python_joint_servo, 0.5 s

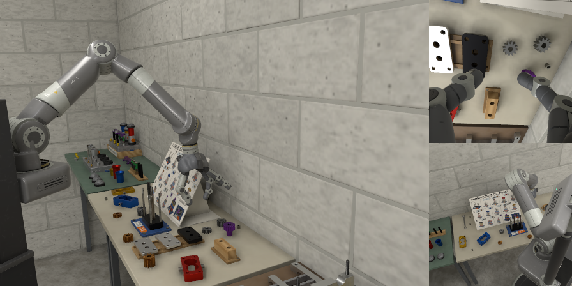R joints 11 47 -44 105 34 48 -64, 451 -402 152, 4 -9 -100, 88 -47 8, 49, tips 0 -37 176, 30 124 157, 0 35 178, -30 124 157. Torso joints 867. Base. Camera -707 -1123 645, 86 47 -21, 48 -88 -3
arm.servo_j([0.188, 0.819, -0.774, 1.841, 0.595, 0.838, -1.126])
arm.gripper.move(0.049)
arm.move_thumb(0.000, -0.037, 0.176)
arm.move_index(0.030, 0.124, 0.157)
arm.move_middle(0.000, 0.035, 0.178)
arm.move_ring(-0.030, 0.124, 0.157)
torso.move(0.867)
base.move(0.000, 0.000, 0.000)

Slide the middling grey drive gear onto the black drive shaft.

arm.servo_j([0.269, 0.821, -0.703, 1.798, 0.572, 0.828, -1.281])
arm.gripper.move(0.050)
arm.move_thumb(0.000, -0.038, 0.176)
arm.move_middle(0.000, 0.036, 0.178)
